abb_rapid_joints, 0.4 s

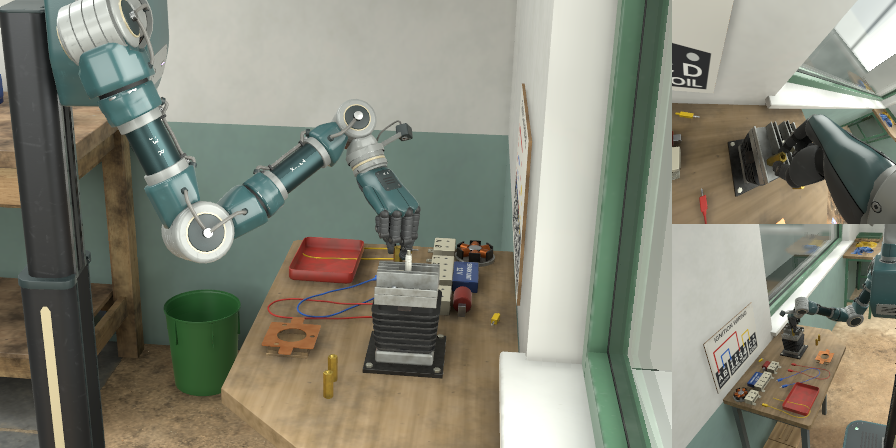R joints 22 7 -31 103 -21 -109 70, 521 -97 182, 0 0 -100, 65 -76 0, 2, tips 15 34 124, 15 60 126, 7 43 74, -10 40 66, -21 39 59. Torso joints 876. Base. Camera 475 -1678 829, -3 93 -36, 100 4 0
MoveAbsJ [21.5,6.9,-31.3,103.2,-20.8,-109.3,70.0], vmax, fine, tool0;
g_MoveTo 2.4;
Set_thumb [15.2,34.3,124.2];
Set_index [15.4,60.1,126.0];
Set_middle [6.5,43.2,73.8];
Set_ring [-9.8,40.4,65.7];
Set_little [-21.1,38.8,59.3];
Set_torso [876.3];
Set_base [0.0,0.0,0.0];

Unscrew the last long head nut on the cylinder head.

MoveAbsJ [19.3,23.7,-32.0,112.1,7.1,-85.9,40.6], vmax, fine, tool0;
g_MoveTo 0.0;
Set_thumb [16.2,49.3,119.2];
Set_index [18.5,40.4,118.8];
Set_middle [6.6,43.3,68.6];
Set_ring [-9.8,40.3,60.4];
Set_little [-20.2,39.9,55.0];
Set_base [-0.1,0.0,0.0];
